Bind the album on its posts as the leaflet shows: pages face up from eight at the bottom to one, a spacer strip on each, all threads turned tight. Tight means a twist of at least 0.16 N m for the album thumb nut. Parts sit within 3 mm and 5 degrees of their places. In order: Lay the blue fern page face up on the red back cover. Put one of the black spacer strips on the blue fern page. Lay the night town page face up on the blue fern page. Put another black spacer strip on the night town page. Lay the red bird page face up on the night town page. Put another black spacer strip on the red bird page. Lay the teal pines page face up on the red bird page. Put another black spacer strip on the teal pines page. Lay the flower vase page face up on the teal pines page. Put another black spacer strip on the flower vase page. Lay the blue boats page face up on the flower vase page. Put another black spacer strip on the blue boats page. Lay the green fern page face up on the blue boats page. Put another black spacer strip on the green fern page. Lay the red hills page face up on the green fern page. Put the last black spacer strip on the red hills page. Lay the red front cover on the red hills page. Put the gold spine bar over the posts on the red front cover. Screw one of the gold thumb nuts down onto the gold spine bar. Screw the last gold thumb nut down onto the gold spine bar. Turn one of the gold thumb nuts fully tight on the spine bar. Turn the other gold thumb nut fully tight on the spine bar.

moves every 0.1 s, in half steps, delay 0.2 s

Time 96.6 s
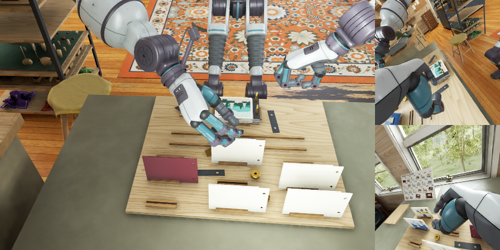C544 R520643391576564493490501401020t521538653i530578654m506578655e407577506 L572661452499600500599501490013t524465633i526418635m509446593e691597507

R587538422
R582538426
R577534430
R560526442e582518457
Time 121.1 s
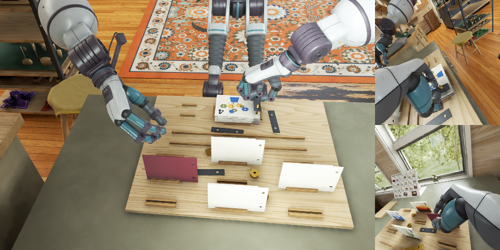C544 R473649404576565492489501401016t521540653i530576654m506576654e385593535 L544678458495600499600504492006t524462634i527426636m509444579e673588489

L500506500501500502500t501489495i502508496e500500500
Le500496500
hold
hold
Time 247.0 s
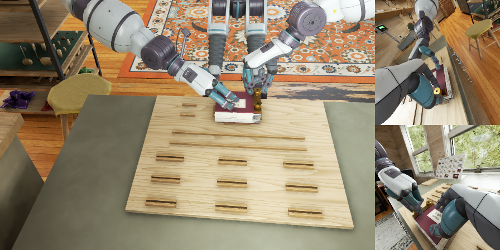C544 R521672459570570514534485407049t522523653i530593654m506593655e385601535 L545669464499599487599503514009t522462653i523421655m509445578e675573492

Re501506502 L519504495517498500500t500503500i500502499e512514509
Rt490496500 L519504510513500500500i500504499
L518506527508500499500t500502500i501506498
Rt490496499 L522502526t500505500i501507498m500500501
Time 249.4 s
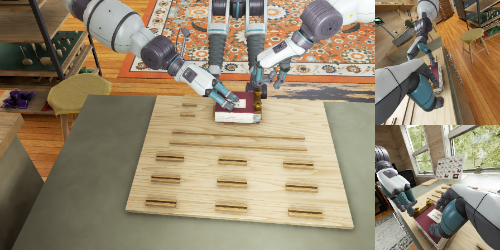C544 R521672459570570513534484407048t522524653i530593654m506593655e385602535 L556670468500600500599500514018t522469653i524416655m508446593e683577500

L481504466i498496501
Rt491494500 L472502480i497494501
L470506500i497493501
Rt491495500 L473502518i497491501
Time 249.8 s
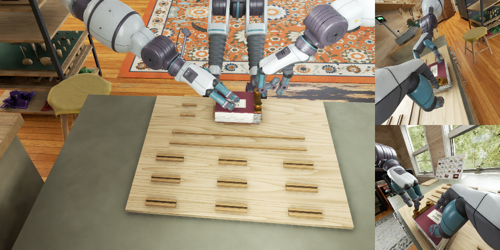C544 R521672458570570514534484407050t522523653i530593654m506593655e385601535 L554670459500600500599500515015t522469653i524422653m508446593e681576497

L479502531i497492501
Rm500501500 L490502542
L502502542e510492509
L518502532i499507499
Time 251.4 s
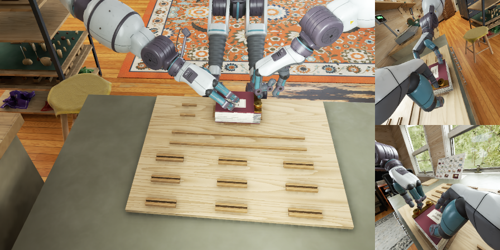C544 R521672458570570514534485407051t522522653i530593654m506594655e385601535 L551670459500600500599500516017t522469653i523417654m508446593e678575495

Rt490495500 L504500541
Rt490495500m499499500 L518502532i499506499
L528502518i499509499
L532502499i500511499
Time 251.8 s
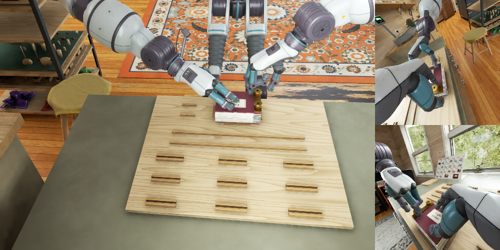C544 R521672458570570514534484407050t523523653i530593654m506594655e385602535 L550670467500600500599500515023t522469653i521406655m508446593e678574495

Rm500499500 L534502481i500513498e520498520
L527502463i500513498
L514500450i498508498
L495504457i498500500
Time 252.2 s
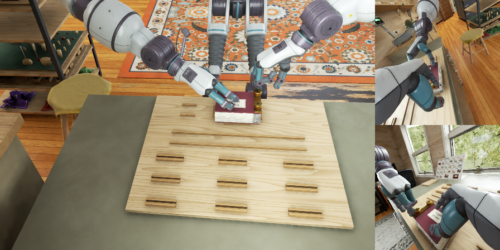C544 R521672459570570513534484407049t522524653i530593654m505593655e385602535 L556670468500600500599500514017t522469653i523417654m508446593e683575499

L481502466i498497501
Rt491494500 L472502482i497494501
L471502496i497491502e475490477
L480502503i496490502
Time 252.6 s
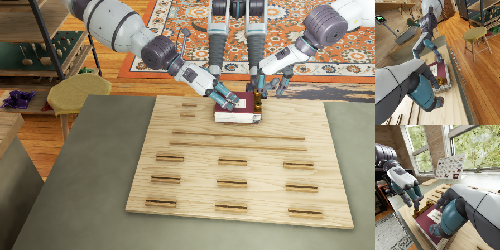C544 R521672458570570514534485407050t522523653i530593654m506593655e385601535 L554670460500600500599500515014t522469653i524423653m508446593e681576497

Li496491501
Rm500501500 Li497493500
Li497495500
hold
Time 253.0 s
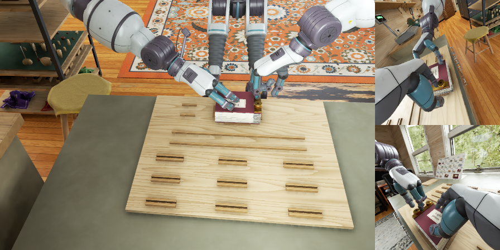C544 R521672458570570514534485407050t522523653i530593654m506593655e385601535 L551670459500600500599500516018t522469653i522414655m508446593e678574494

hold
L496500506i498500500
L493500509i498501500
L493502511500502500500
L495502510i499504499
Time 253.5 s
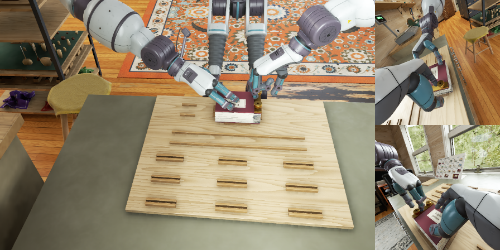C544 R521672458570570514534485407050t522523653i530593654m506594655e385601535 L551670460500600500599500516021t522469653i522410655m508446593e678574494

L495500510i499505499
L494500513i499507498
Rm500499500 L497500514
L499500515i499508498
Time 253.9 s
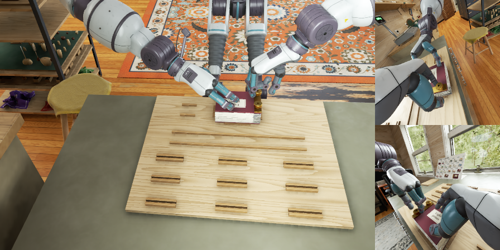C544 R521672458570570514534485407050t522523653i530593654m506594655e385601535 L549670462500600500599500515021t522469653i522409656m508446593e677574494

Rt490494499 L501500515i500509498
L501502515i500511498
L502502512
L507502512i500512498
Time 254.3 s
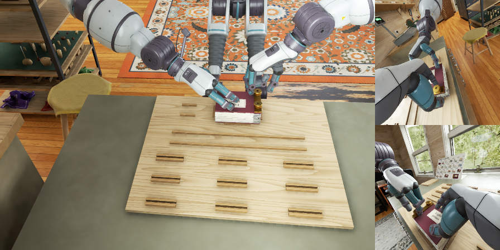C544 R521672458570570514534484407050t523523653i530593654m506593655e385601535 L548670465499600500599501515021t522469653i522409655m508446593e677574494

L507502512i500512498e506496506
L508502510i500512498e506492506
L509502507i500512498
L511502507i500510499
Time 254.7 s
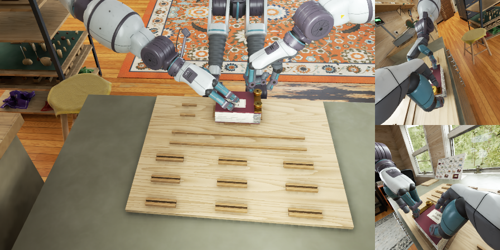C544 R521672458570570514534484407050t522523653i530593654m506593655e385602535 L549670468499600500599501514020t522469653i522413655m508446593e678574494

Rt490495500 L513502506
L512500504i499503500
Rm500500499 L511500500i499496500
L510502498i499493501
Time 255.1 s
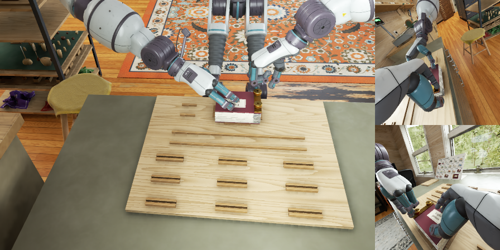C544 R521672458570570514534484407050t522523653i530593654m506593655e385602535 L551670469500600500599500515014t522469653i524423654m508446593e679574496

L510502498i499493501
Rm500500501 L512502498
L511500496
L511500494
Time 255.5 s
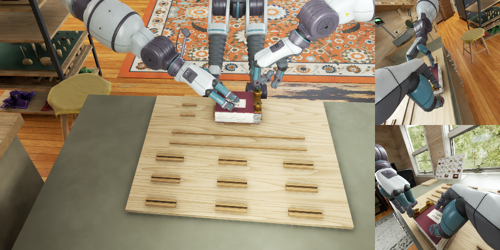C544 R521672458570570514534484407050t523523653i530593654m506593654e385601535 L553670470500600500599500515018t522469653i523416655m508446593e681574498

L510500492
Rt490495500m500501500 L510502492
L507502491
L507502489
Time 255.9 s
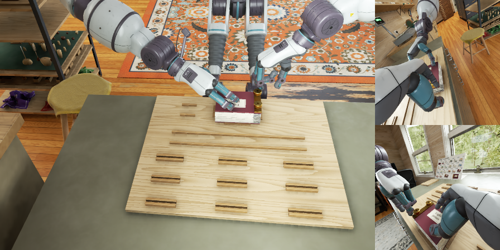C544 R521672458570570514534484407050t522523653i530593654m506593655e385601535 L556670469500600500599500515018t522469653i523416655m508446593e683575500

L506502487
L505502485i499498500
L503502486
L501502485i499497500
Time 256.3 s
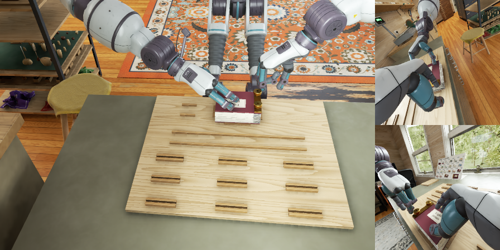C544 R521672458570570514534484407050t522523653i530593654m506594655e385601535 L557670467500600500599500514017t522469653i523416655m508446593e684575501

L499502485i499496500
L496502484e496494495
L495502487i499494501e493494492
L493502488i498493501e493496492
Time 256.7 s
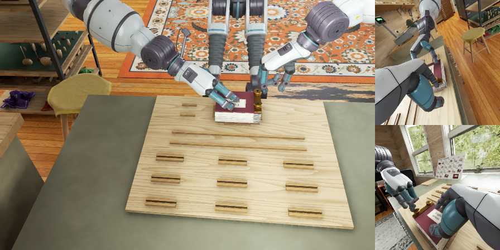C544 R521672458570570514534484407050t522523653i530593654m506594655e385601535 L557669465499600500599501514017t522469653i523418654m508446593e684576501

Rm500499500 L493504486i498492501e487494488
L491508488i498492501
Rt491494500 L490504489i498490502
L488506491
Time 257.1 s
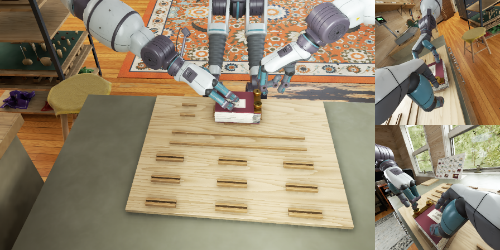C544 R521672459570570514534484407050t521523653i530593654m506594655e385600535 L557669462499600500599501515017t522469653i523418654m508446593e683575499

L485504493i498489502
L483504493i498488502
L483504493i497485502
L483504495i497482502
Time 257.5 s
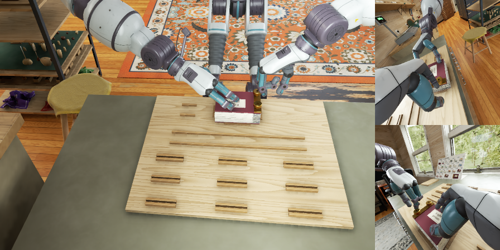C544 R521672458570570514534485407050t521523653i530593654m506593655e385600535 L555669461499600500599501515015t522469653i523421654m508446593e681575498

R499502498500500500500t492495500 L501502502i497481502
L504504505i497483501
Li497485501
R496506499t496497499
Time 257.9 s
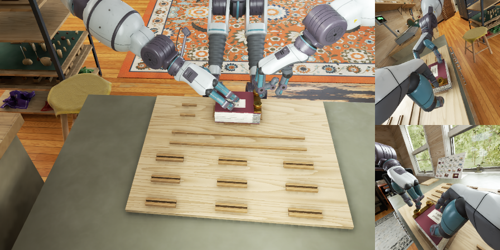C544 R521671458569570515534486407052t519521654i530593654m506593655e386599534 L555669460499600500599501515019t522469653i522414655m508446593e681575497

Li498489501
Rt497497499
L494502502
Rt497498500 L497494497i498490500
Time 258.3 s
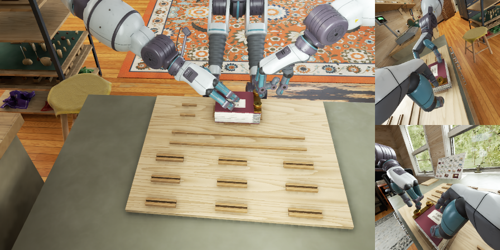C544 R521671458570570514534485407052t519521653i530593654m506593655e386599534 L555669460499600500599501515019t522469653i522413655m508446593e681575497

L498480494
Rt498499500 L493462498500496500500i499495500
L487456505500490500500i501507500e497468503
Rt497499500 L475470513500480500500i501510499e487466494
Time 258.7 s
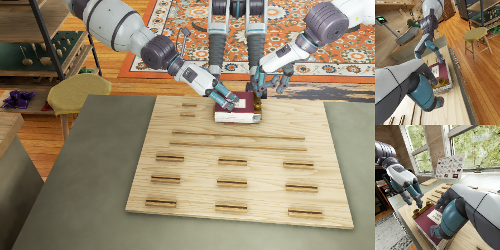C544 R521672458570570514534485407052t520521653i530593654m506593655e385600535 L555666459499600500599501515024t522469653i521404655m508446593e681574498

L467492520502472499500i501509499e477474485
Rt498500501 L471504519501474497500
L479502512500482500500
L489500506i500502500
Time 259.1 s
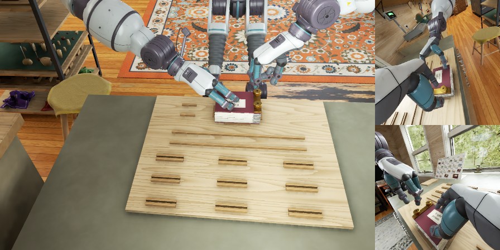C544 R521672458570570514534485407051t520522653i530593654m506593655e385600535 L549661463500600501595500531019t522469653i522413655m508446593e679569497

Rt498500500
Li500501500
hold
Rt499500500
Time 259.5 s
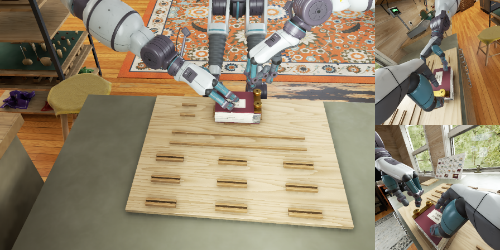C544 R521672458570570514534485407051t521522654i530593654m506593655e385600535 L547661464500600501593500536018t522469653i522414655m508446593e677568495

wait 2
Rt499500499 Li500499500
Lt500507502i501491502m500500508
Lt499521503i503477503m499492531
Lt500533501i507466501m498461554
Rt499501500 Lt501532498i506469497m501433549
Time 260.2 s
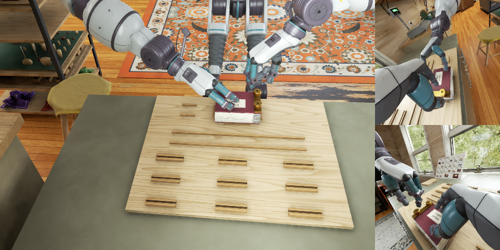C544 R521672458570570514534485407051t521522653i530593654m506593655e385600534 L547661464499600501593500536026t521474654i523408656m508446598e677568495

Lt501524496i507480496m502442526
Lt500513497i505491498m501463506
Lm501483500
hold
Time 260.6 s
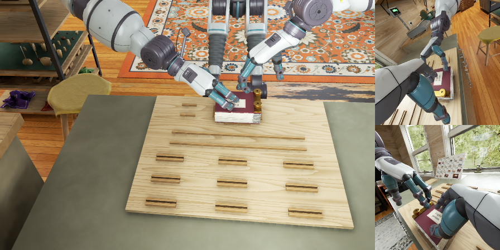C544 R521672458570570514534485407050t521523653i530593654m506593655e385600535 L547661464499600501593500536113t522510653i531373654m509382655e677568495

L499500498500498500500t500497501i500503501m500504500
L499494496500496500500t500493501i500507501m500511500
Rt499500501 L498490494500494500500t500490501i500510501m500512500
L497486492500492500500t500490501i500510500m500510500
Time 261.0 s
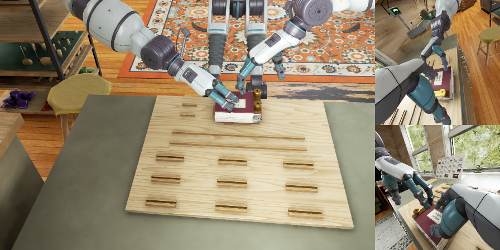C544 R521672458570570514534485407050t521523653i530593654m506593655e385600535 L547661463499600501593500537118t522512652i533373654m509374655e677568495

L497484491500490500500t500490500i500510499m500510500
L498482490500490500500t500490500i500510500m500510500
L498482488500488500500t500490500i500510500m500511500
L497482486498486501500t499490500i500510500m500511500e493490498
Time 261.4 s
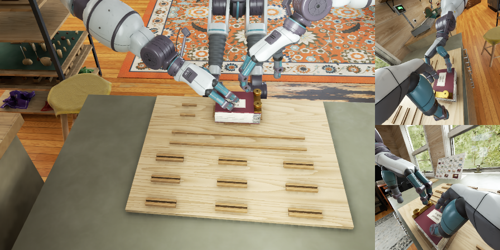C544 R521672458570570514534485407050t521523654i530593654m506593655e385600535 L547658462499600501591500542090t522498654i533387655m509389655e677567495

L495484487497486499500t500490500i500510500m500511500
Rt498499499 L495486487500486500500t500491500i500510500m500511500
L496488484500486500500t500491500i500511500m500511500
L496492484500486500500t500491500i500511500m500510500
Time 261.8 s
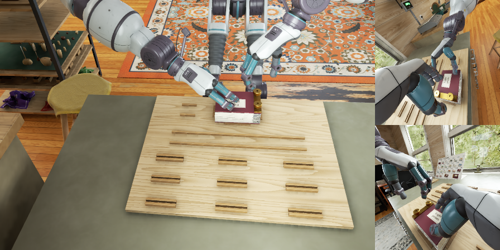C544 R521672458570570514534485407050t522523654i530593654m506593655e385600534 L546654459500600500586500551064t521486654i533400655m509403655e677565495

L496496484500484500500t500491500i500506500m500505500
L496502484500484500500t500490500i500505500m500503500
L495506485498486501500t500499499m500503499
L496512484497486499500t500500499i500501500m500501500
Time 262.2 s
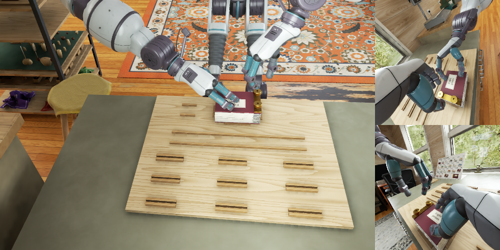C544 R521672458570570514534485407050t521523653i530593654m506593655e385600534 L545653456499600500579500561042t521475654i533411655m509413655e675566494

L497516486499486498500t500498500i500502500e484504486
L497520486500486500500t500496500m500501500e487506488
L495522487500488500500t500501500m501500500
Rt498499501 L496522489500490500500t500499500m501500500
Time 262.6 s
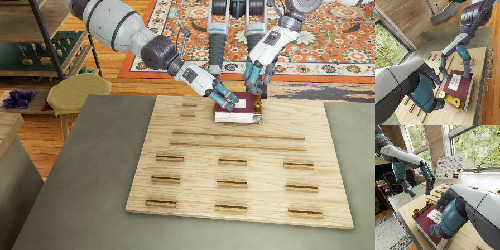C544 R521672458570570514534485407050t522523653i530593654m506593655e385600535 L544655453500600500572500569037t522472653i533414655m509415655e673567491

L498522490500490500500m500499500
L499520492498490501500
L497518492498492501500t500499500
L497514492500494500500
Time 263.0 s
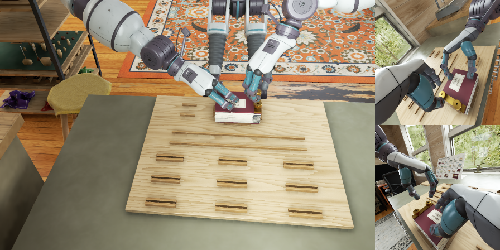C544 R521672458570570514534485407050t522523654i530593654m506593655e385600535 L544660450499600500566500575035t522470653i533415655m509415654e671570489

L498514494500494500500
L500510494
Rt498498499 L501508496500496500500
hold
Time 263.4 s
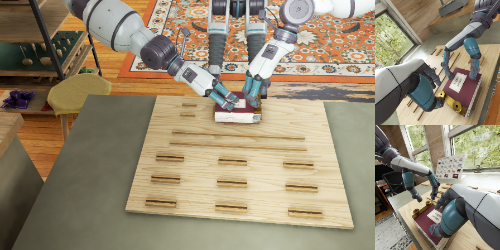C544 R521672458570570514534485407050t522523654i530593654m506593655e385600534 L543663449499600500563500578035t522470653i533415655m509414654e670573487

hold
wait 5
Rt498499501 L499500503
hold
hold
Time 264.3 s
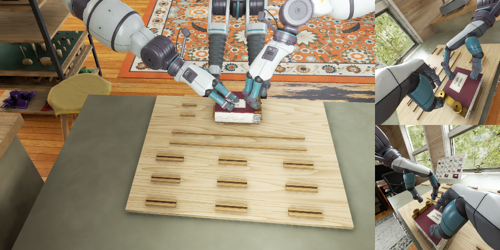C544 R521672458570570514534485407050t522523653i530593654m506593655e385600535 L543664448499600500562500579035t522470653i533415655m509414654e669574487

hold
L501514497
L501528497e494510494
L502532499500502500500
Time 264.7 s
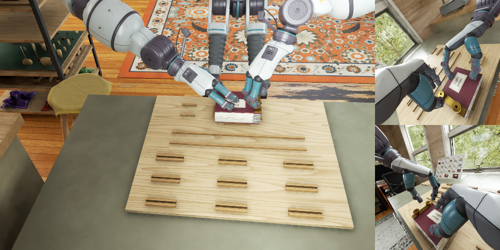C544 R521672458570570514534485407050t522523654i530593654m506593655e385600535 L543664449499600500562500579035t522470653i533415655m509414654e669574487

L500522500
Rt498498499 L500512500
hold
hold
